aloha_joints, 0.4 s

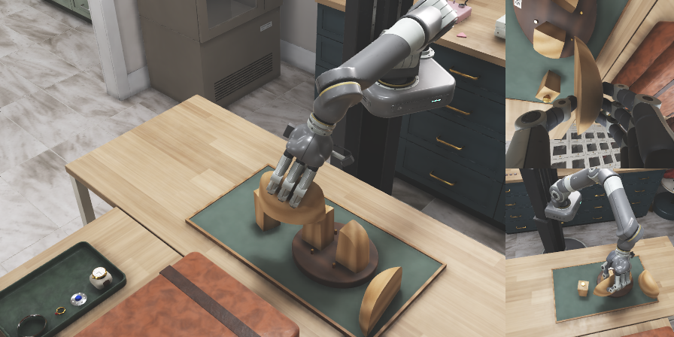R joints 12 48 -56 66 2 76 -40, 548 -539 248, -4 -40 -92, 79 -58 22, 35, tips 0 -33 175, 30 25 178, 0 26 178, -30 21 178. Torso joints 765. Base. Camera 1592 -913 1198, -75 21 -62, 29 96 -3
[0.205, 0.834, -0.974, 1.159, 0.042, 1.321, -0.698, 0.23, 0.000, -0.033, 0.175, 0.030, 0.025, 0.178, 0.000, 0.026, 0.178, -0.030, 0.021, 0.178, 0.765, 0.000, 0.000, 0.000]

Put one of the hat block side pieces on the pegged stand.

[0.179, 1.040, -1.006, 0.945, 0.023, 1.507, -0.370, 0.13, 0.000, -0.002, 0.164, 0.030, 0.009, 0.172, 0.000, 0.010, 0.173, -0.030, 0.006, 0.172, 0.765, 0.000, 0.000, 0.000]
